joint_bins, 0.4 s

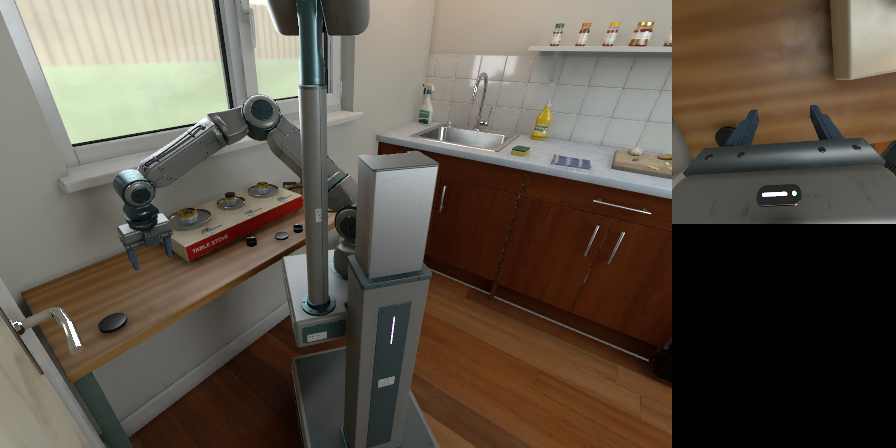R joints -50 45 56 92 -52 64 91, 131 567 94, 16 10 -98, 50 -86 -1, 74. Torso joints 429. Base. Camera -701 273 605, 85 -23 -48, -26 -97 0

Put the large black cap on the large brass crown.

77 155 117 87 123 141 135 172 128 128 128 128
